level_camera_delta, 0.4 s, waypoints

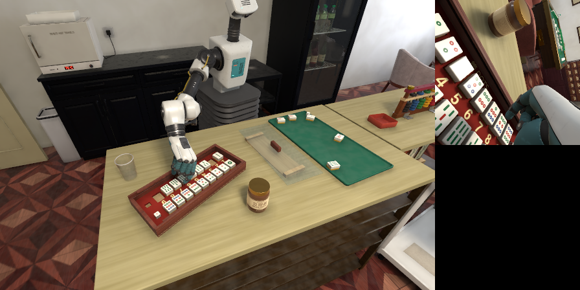R -143 529 538, -35 89 -29, 75 8 -66, 28, tips 15 17 124, 15 76 126, 7 44 71, -10 40 63, -21 39 57. Base. Camera 611, -2 60 80, 100 3 0

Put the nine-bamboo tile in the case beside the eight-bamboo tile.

R653500529499480499499t500500500i500500500m500500503r500500502l500500502 B500500500
